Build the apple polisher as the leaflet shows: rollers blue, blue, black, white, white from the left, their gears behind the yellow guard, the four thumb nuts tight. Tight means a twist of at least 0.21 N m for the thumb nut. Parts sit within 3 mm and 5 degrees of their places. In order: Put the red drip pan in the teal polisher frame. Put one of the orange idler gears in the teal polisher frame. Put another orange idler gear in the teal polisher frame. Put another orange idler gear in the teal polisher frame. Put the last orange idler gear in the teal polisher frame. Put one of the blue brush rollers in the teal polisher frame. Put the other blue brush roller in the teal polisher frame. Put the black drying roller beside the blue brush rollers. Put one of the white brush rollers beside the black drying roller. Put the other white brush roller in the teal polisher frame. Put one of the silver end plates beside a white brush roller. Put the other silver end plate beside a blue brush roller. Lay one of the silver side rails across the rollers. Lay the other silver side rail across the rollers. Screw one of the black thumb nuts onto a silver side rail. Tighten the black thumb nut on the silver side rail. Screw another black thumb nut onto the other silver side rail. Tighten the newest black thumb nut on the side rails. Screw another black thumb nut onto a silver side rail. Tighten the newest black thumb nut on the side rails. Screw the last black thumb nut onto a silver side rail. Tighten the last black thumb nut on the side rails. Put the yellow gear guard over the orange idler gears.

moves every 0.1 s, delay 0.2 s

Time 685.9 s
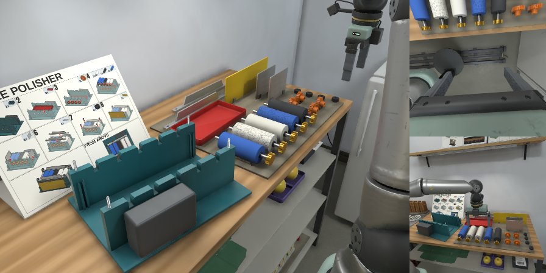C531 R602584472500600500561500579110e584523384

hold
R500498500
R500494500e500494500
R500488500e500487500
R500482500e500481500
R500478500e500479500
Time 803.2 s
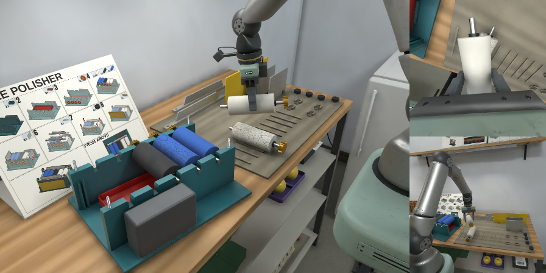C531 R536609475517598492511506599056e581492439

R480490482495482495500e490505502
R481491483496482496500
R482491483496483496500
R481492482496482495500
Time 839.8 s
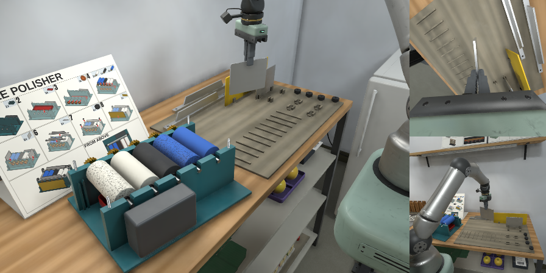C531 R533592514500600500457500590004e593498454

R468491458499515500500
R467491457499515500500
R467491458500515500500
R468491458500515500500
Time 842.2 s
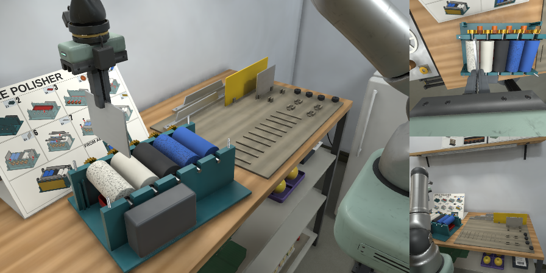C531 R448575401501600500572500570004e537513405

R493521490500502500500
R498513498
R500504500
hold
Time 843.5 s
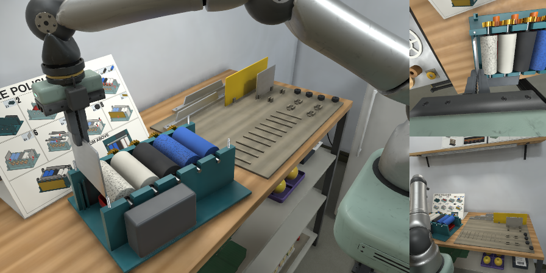C531 R442590392502600498576500565004e530522403

R500510501
R500513500
R501514500
R502517498
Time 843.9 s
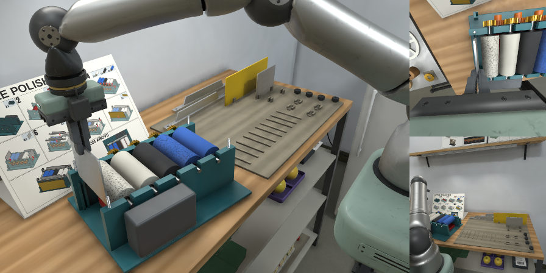C531 R442594393501600498576500565004e530523403

R503519496
R504521494
R504527493
R505534493
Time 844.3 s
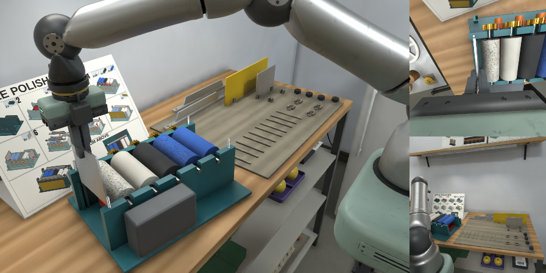C531 R441598394500600499576501565004e530524404

R505543492
R505544491
R503539493
R498501499500500500500
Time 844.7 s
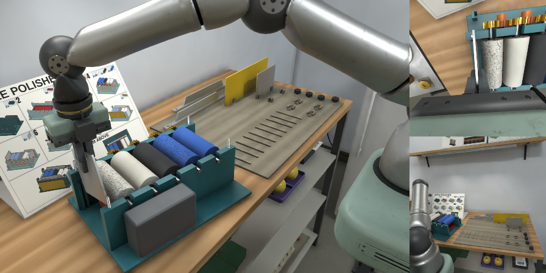C531 R442607394501600499577500564004e528527404

R498501499
hold
hold
hold
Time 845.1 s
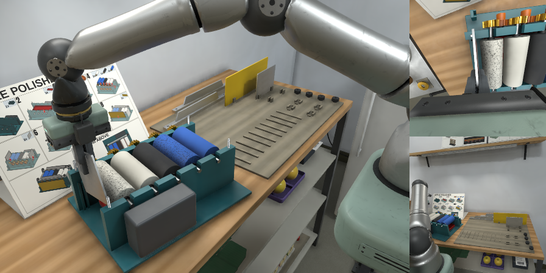C531 R442607394502600499577499564004e528527404

R499501499
R500500500
R500499500
R500495500
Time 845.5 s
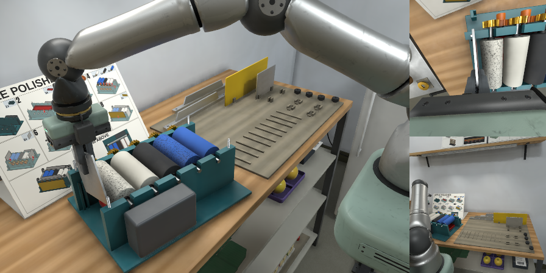C531 R442607394502600499577499564004e528526404

R500489500
R500480500
R501477500
R500474500
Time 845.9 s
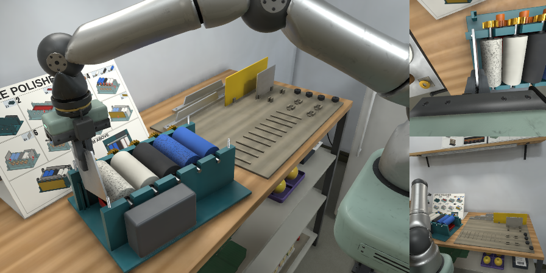C531 R442602394501600499577500564004e529525404

R500473500
R501474500
R501474500
R500475500
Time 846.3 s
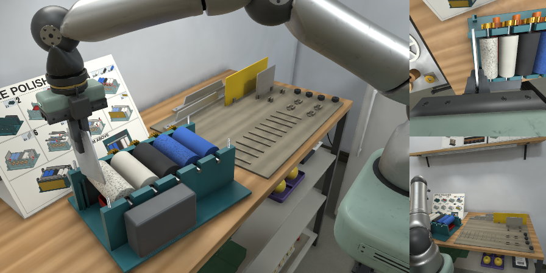C531 R442591394501600499577500564004e531522403

R500480500
R500490500
hold
hold
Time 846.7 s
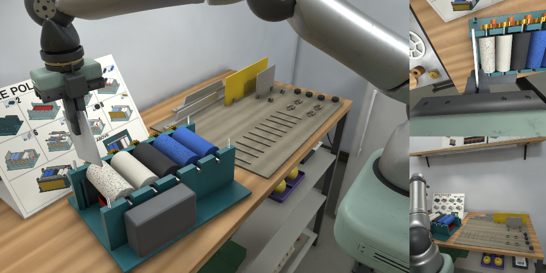C531 R442583394501600499577500564004e531521402

hold
R507494509500501501500
R516489520501502501500
R525490532501504500500
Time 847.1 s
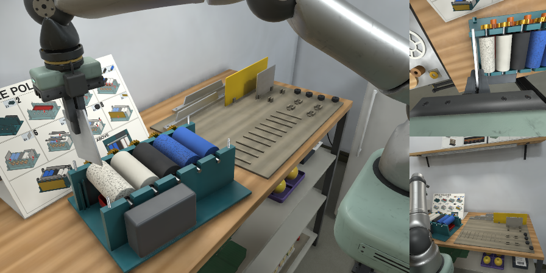C531 R443582395501600499577500564004e533519403

R530496539501505500500
R533501544502506500500
R535502545503508500500
R534503544503509500500
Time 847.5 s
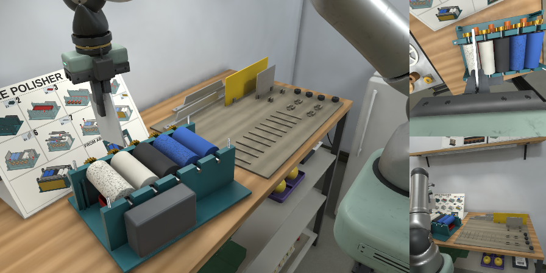C531 R455580412500600501582499558004e544505411

R534504544502509500500e526481516
R534505545503509500500
R534506545503510500500
R534506543503511500500
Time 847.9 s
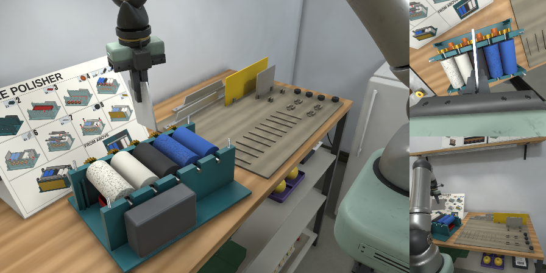C531 R470582432500600505589498546004e556497417

R534506544504511500500
R534507545504511500500
R534507545504511501500
R534507545504512501500
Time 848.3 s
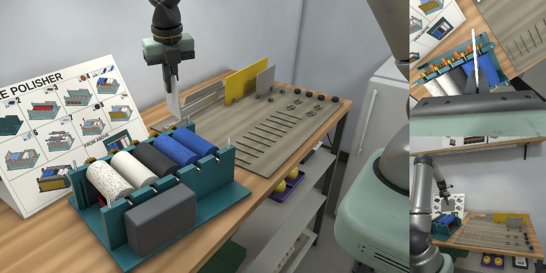C531 R485586451501599510595496530004e564492420

R534506544504513500500
R534507544504513500500
R534507544504512500500
R534507544504512501500
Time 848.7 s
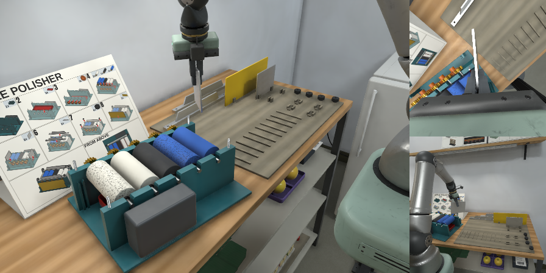C531 R500589471502599516599496511004e570490423

R534507545504513501500
R535507544504513500500
R535507544504513500500e507504515
R534507544504512501500
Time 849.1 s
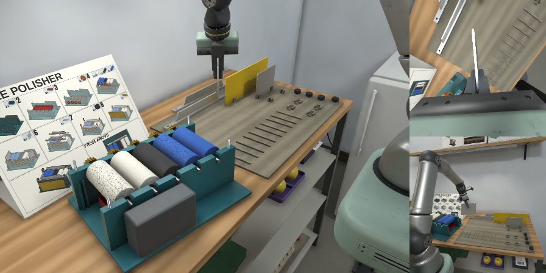C531 R515592491505598521600497492004e573490428

R534507545504512501500
R534507544504512500500
R534507544504512500500
R535508544504511500500
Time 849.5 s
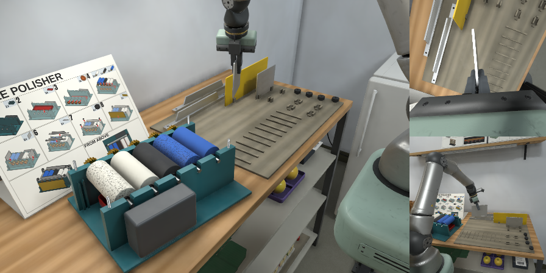C531 R530596510508597525596499473004e575493436

R535509544504511501500
R534510543504510501500
R534510543503510500500
R534511543503509500500
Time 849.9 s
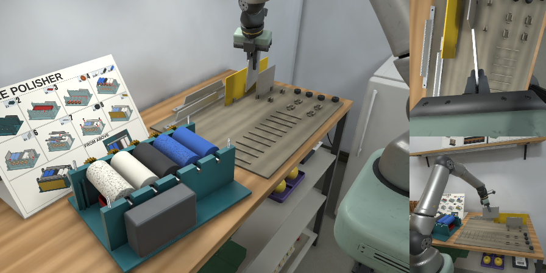C531 R545600530512595528590501457004e575498445

R534513543503509500500
R534514543503508501500e509521529
R532516542503507501500e511522529
R530520539503506500500
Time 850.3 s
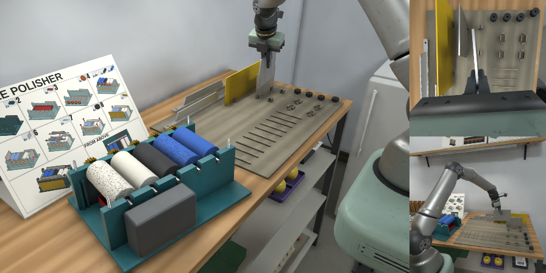C531 R560606549515594530584503446004e578507457

R526524533502505500500
R517526521501503500500
R508523510501501500500
R501513503
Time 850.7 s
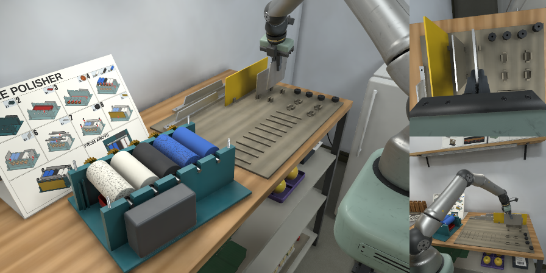C531 R571616563518594531579505439004e581518468

R500504500
hold
hold
hold
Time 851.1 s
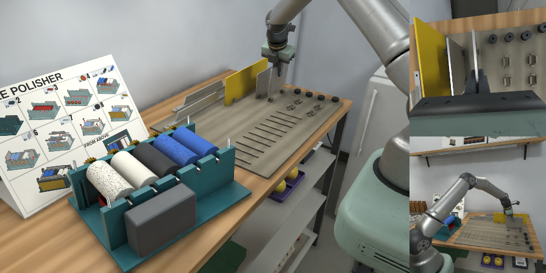C531 R572620564517593531579506439004e580520469

hold
R500502501499501499500
R500504501498501497500
R500506501498500497500
R500505501498499497500
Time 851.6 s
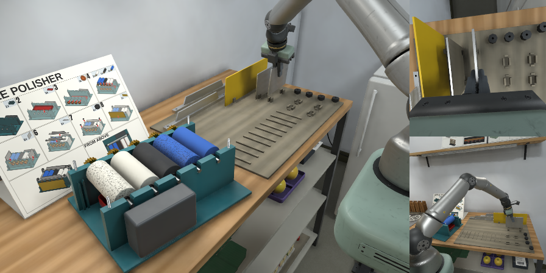C531 R572621564520593530579503439004e579522470

hold
hold
R500499500
hold
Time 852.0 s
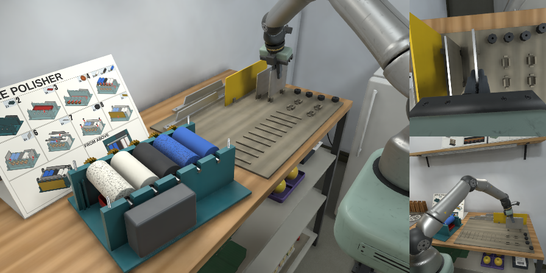C531 R572622565522593528579500439004e578524471

hold
R500501500
R500503500
R499503500
R499503500
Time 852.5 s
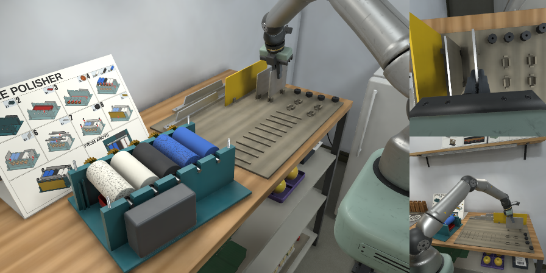C531 R572623565522593528579500439004e578524471

R500503500
R500503500
hold
R500500500
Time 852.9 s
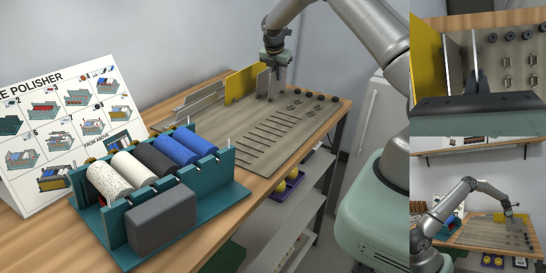C531 R572624565522593528579500439004e578525472

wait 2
R500503500
R500507500
R500508500
R500507500
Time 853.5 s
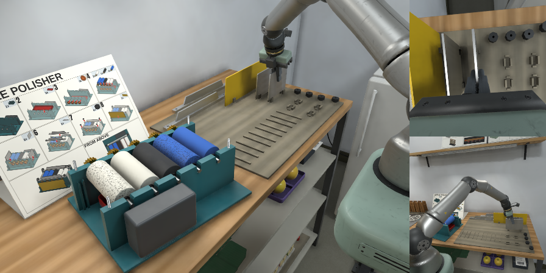C531 R572626565522593528579500439004e578526472

hold
hold
hold
hold
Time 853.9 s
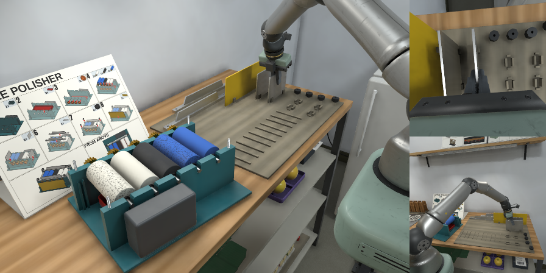C531 R572628565522593528579500439004e577527472

R500500500500500500514
hold
hold
hold
hold
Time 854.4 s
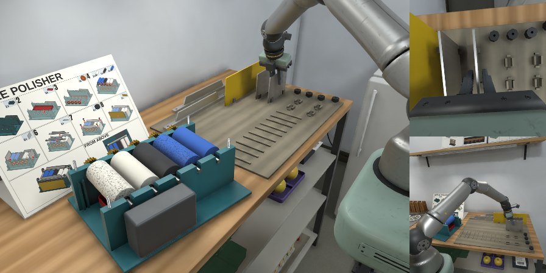C531 R572628565522593528579500439018e577527472

hold
R497488497
R494476493
R493470490
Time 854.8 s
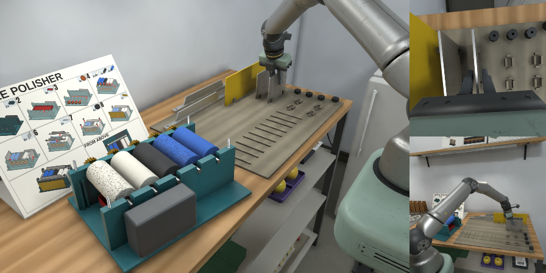C531 R571626564522593528579500439018e577526472

R494471491
R495471494498500502500
R497473496495500504518
R503479502490500507500
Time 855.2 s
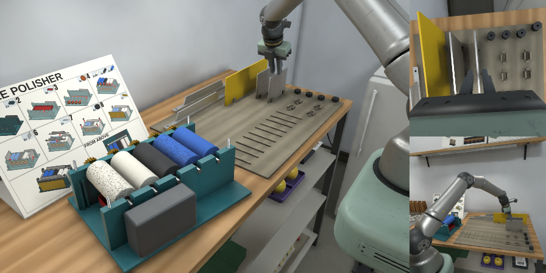C531 R568613561521594527580500439018e578517467

R506486508487500510500
R509492512485500512500
R509496512486500511500
R507507509490500508500
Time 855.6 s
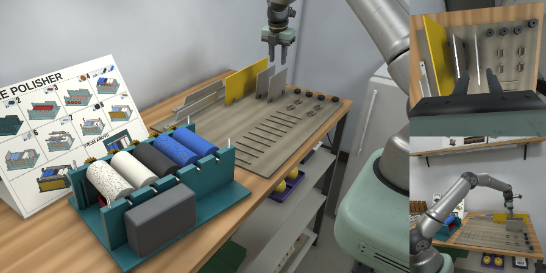C531 R570606563508599510579500439036e588522473

R504515505495500505500
R501512502498500502500
hold
hold
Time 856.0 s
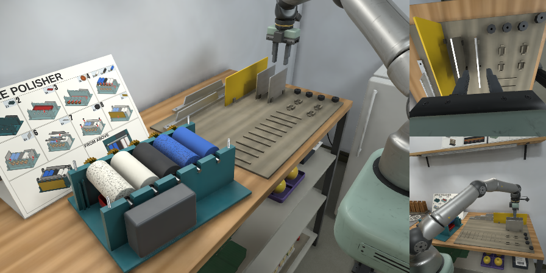C531 R572609566500600500579500439036e592531480

hold
R501512500
R501524500
R501528500
R500523500
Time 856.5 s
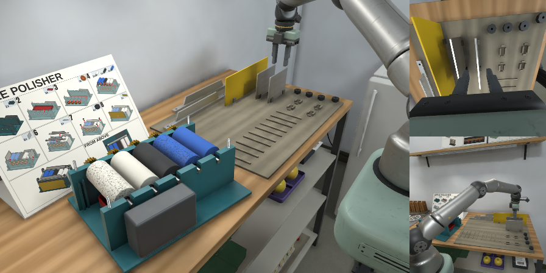C531 R573613566500600500579500439036e592533480

R500514499
hold
R500499500
R500500500500500500464
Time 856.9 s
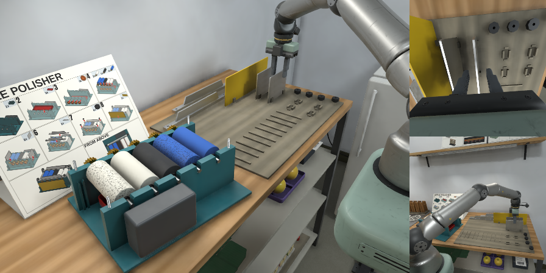C531 R573621566500600500579500439036e592535481

hold
hold
hold
hold
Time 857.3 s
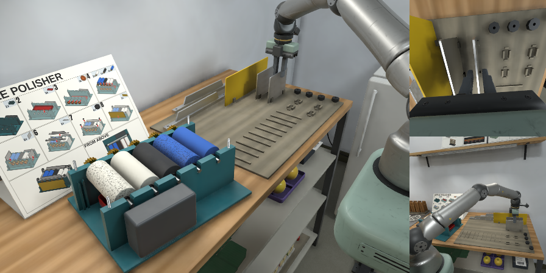C531 R573621566500600500579500439004e592536481

hold
R500487500
R498475498
R492467490500498500500
R484468479500496500500
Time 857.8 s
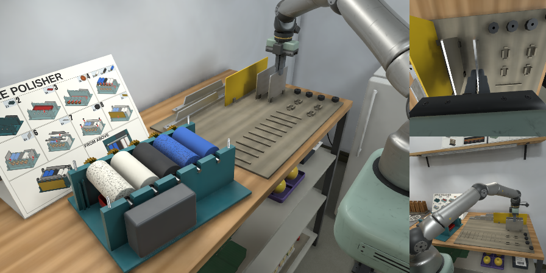C531 R572616565500600500579500439004e592533480

R476471469500495500500e495462477
R471477462500495500500e493462474
R470481460500494500500e491465473
R469483459499492500500e490470473
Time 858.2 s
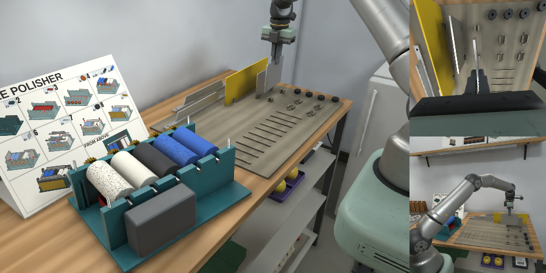C531 R563604553499600501583501445004e590517471

R469485458499492500500e491473474
R468487459500492500500e492476475
R467488458500491500500
R467489458500490500500
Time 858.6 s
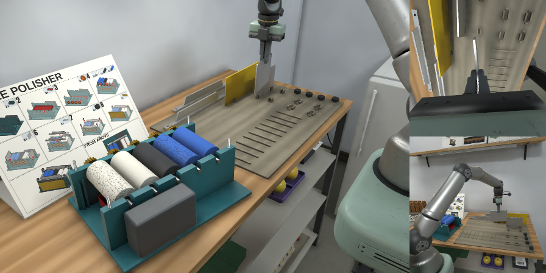C531 R549597535500600501589501455004e586505459

R468489458499490500500
R468490458499490500500
R468490458500489500500
R468491458500489500500
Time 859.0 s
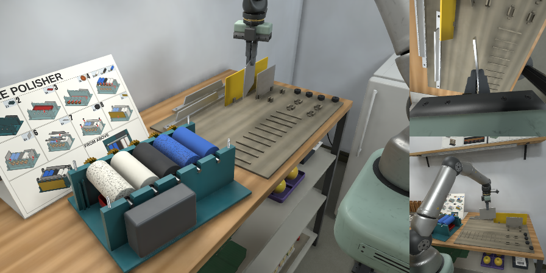C531 R535593516499600500595501469004e582497448

R468491457500489500500
R468491458500488500500
R468491458500488500500
R468491458499488500500
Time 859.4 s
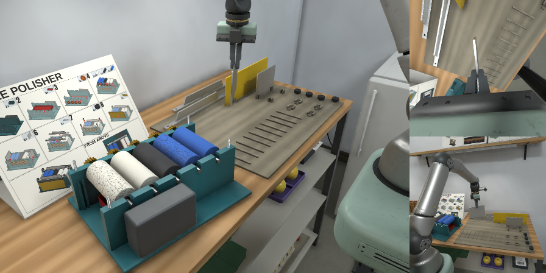C531 R521589497499600501599501487004e579492439

R467491457499488500500e494496488
R467491457500488500500
R468492458500488500500
R468491458500488500500
